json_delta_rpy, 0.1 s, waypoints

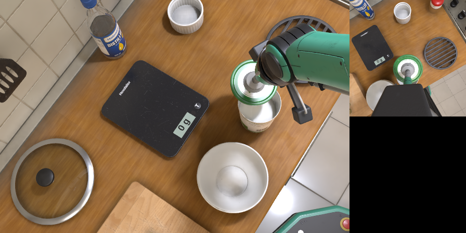R 231 -493 149, 10 -27 -96, -94 -33 0, 0. Camera 353 -177 965, 6 -32 -95, -98 18 -12

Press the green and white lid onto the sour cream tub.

{"arm": {"position": {"x": -4.5, "y": 15.4, "z": -1.3}, "rotation": {"roll": -0.1, "pitch": 0.0, "yaw": 0.0}}}
